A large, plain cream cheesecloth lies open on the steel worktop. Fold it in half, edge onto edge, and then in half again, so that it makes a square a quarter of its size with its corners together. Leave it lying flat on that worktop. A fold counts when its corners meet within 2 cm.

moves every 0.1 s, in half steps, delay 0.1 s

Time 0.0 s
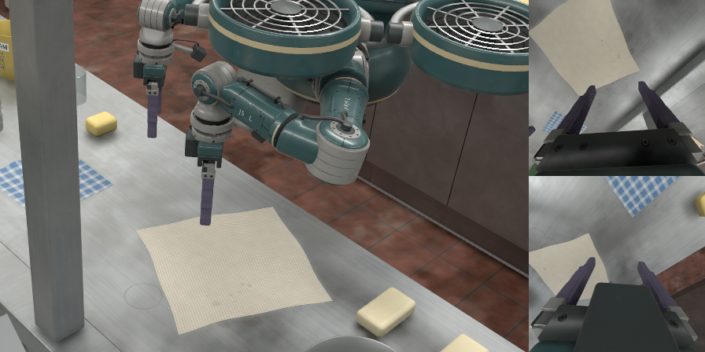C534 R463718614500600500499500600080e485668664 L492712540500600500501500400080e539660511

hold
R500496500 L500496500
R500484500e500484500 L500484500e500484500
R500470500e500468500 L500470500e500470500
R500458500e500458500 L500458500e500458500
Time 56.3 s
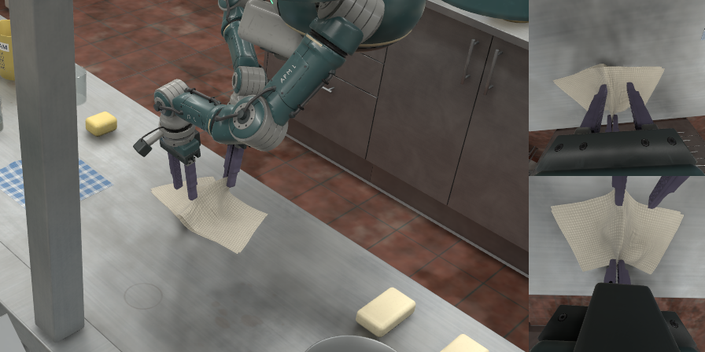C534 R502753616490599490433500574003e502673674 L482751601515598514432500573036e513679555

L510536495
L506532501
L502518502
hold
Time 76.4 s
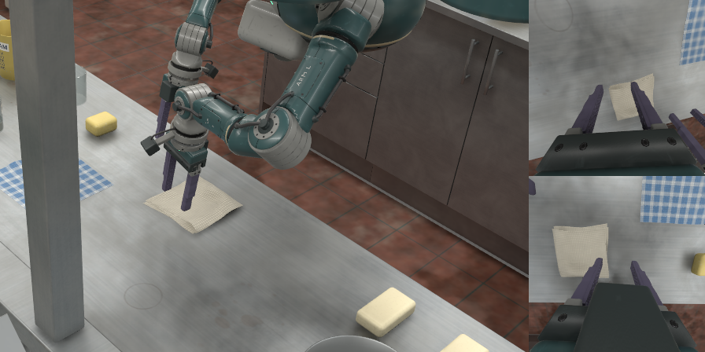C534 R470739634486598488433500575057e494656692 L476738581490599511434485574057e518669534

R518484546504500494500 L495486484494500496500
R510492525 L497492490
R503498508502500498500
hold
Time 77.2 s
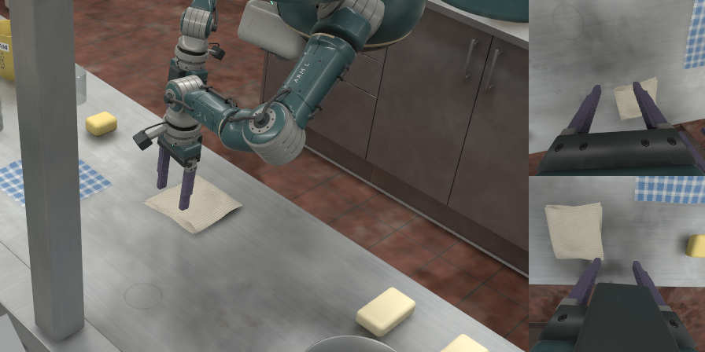C534 R474736642489599491433500575060e495654696 L475736578493599508434489574060e517668533

hold
hold
hold
hold
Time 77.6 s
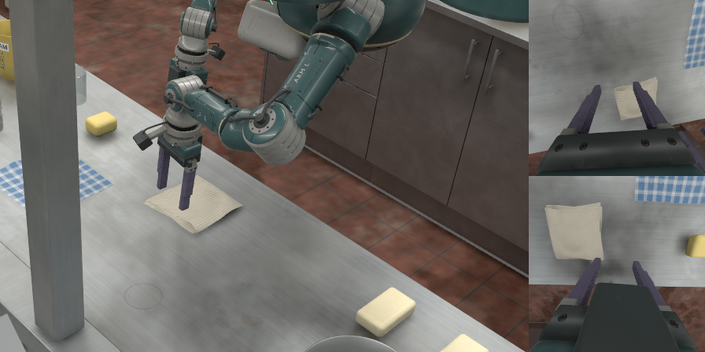C534 R474736642489599491433500575060e495654696 L475736578493599508434489574060e517668533

hold
hold
hold
hold
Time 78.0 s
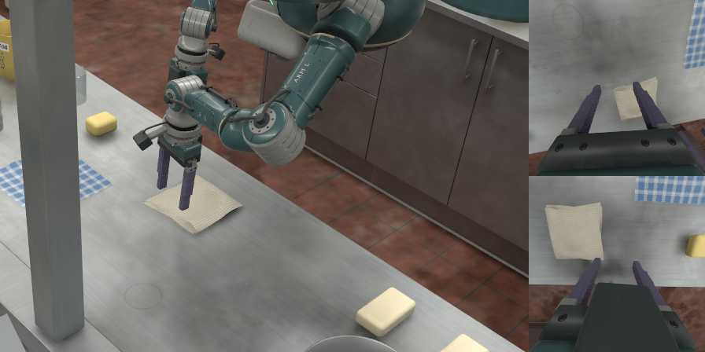C534 R474736642489599491433500575060e495654696 L475736578493599508434489574060e517668533

done
